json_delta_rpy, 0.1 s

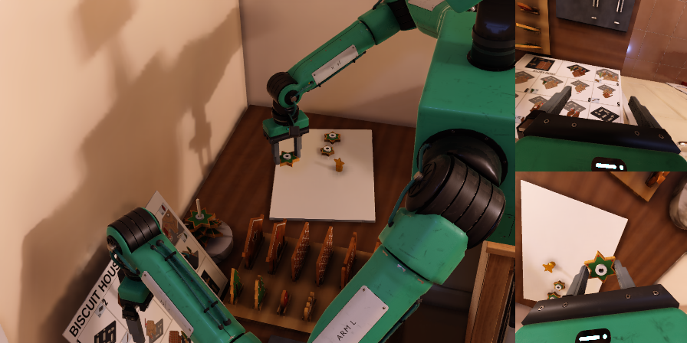R 528 -352 136, 0 1 -100, 75 66 1, 49. L 584 325 272, 0 0 -100, 0 100 0, 110. Base. Camera 60 1071 1329, 28 -72 -64, -95 -32 -6

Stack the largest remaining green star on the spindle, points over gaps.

{"right": {"position": {"x": 11.7, "y": 19.2, "z": 4.5}, "rotation": {"roll": 0.0, "pitch": 0.1, "yaw": -0.9}, "grip": 0.40}}
